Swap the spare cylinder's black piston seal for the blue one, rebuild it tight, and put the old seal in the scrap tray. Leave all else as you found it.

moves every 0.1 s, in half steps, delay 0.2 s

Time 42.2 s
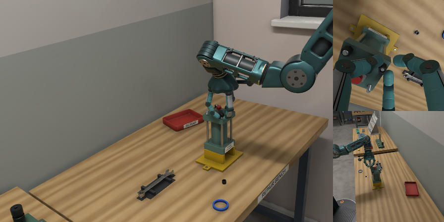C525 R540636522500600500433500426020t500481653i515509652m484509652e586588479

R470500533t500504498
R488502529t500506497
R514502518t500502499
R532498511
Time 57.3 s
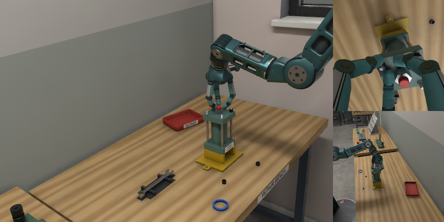C525 R541636545501600501508501400021t500480653i515509652m484509653e591588486

R473502513t500505499
R494500524
R514498531t500501500
R525498537t500499500
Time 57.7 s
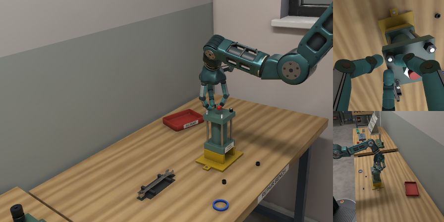C525 R535637546501600500508500400020t500482652i517510653m485509652e587585488

R526500522i495497498
R523502493
R519502471
R519502460
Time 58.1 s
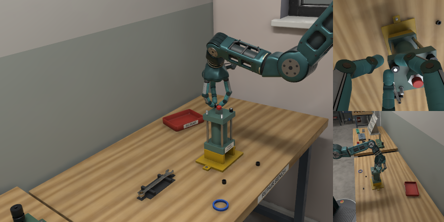C525 R539636551500600500508500400021t500482652i516509652m483510653e590586489

R503500469i501500500
R481500484
R466500496
R458502504t500504498
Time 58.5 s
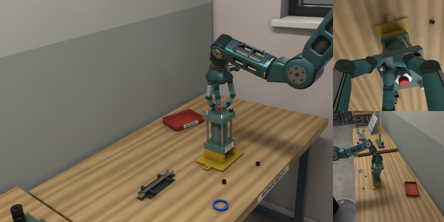C525 R540636545501600501508501400022t500479653i515509652m484509652e591588486

R473502513t500505498
R494500524
R514498531t500500501
R525498535i496498499
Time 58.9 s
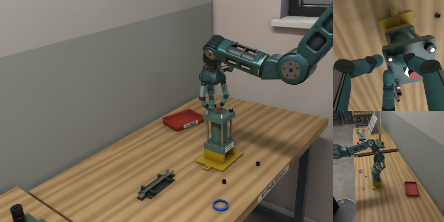C525 R534637546501600500508500400021t500482652i518511653m484509652e587585489

R525500520i494496498
R524502495
R519502473i499499500
R519502460
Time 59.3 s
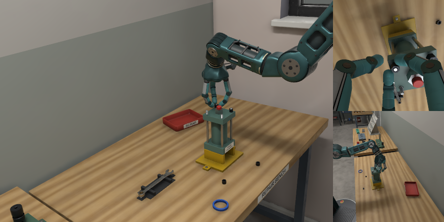C525 R539636551500600500508500400021t500482653i516509652m483510653e590586489

R503500469
R481498484
R466500496t500501499
R460502503t500504498
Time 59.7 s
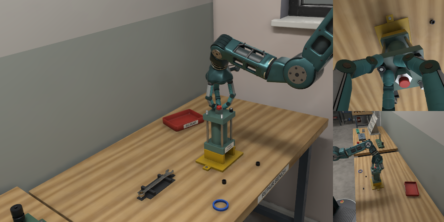C525 R540636545501600501508501400021t500479654i515509652m484509652e591588486

R484502508t500505497
R512500515t500503499
R520498512t500501500
Rt500499501
